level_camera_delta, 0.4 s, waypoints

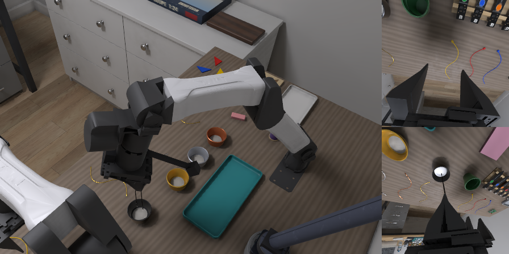R -72 672 394, -27 96 -9, 7 -8 -99, 0. L -269 681 286, 0 100 0, -60 0 -80, 75. Camera 808, 5 76 65, 100 -6 0

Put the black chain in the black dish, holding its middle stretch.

R498550499504500490500 L500500500
